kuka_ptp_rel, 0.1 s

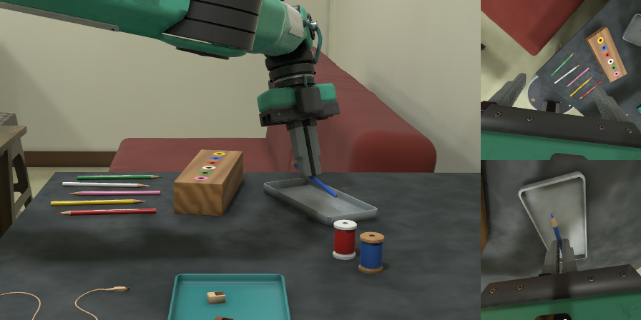R joints 76 30 -88 70 66 -98 -37, 700 -282 54, -6 -37 -93, 98 -21 2, 6. L joints 94 18 -80 90 -86 101 -108, 589 15 286, 0 0 -100, 0 -100 0, 110. Torso joints 591. Camera -65 -1138 355, 58 78 -24, 80 -60 0

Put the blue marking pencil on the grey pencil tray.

R: PTP_REL {A1 -0.14, A2 -1.10, A3 -0.96, A4 -1.51, A5 -0.78, A6 -0.52, A7 -1.09}
R: GRIP(0.0)
